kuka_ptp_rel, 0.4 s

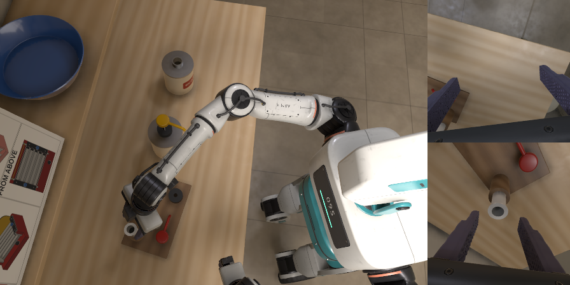R joints 109 13 -108 57 105 -70 23, 663 -76 189, 32 12 -94, -34 94 0, 63. L joints 124 35 -97 95 119 -100 66, 431 152 288, 0 0 -100, -8 100 0, 128. Torso joints 375. Base. Camera 510 95 1217, -11 -34 -93, -98 20 5

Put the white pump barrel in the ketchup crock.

R: PTP_REL {A1 -4.11, A2 -1.60, A3 -0.11, A4 -3.17, A5 -1.81, A6 2.52, A7 -1.11}
R: GRIP(60.0)
L: PTP_REL {A1 0.01, A2 0.01, A3 0.00, A4 0.05, A5 0.01, A6 0.01, A7 0.03}
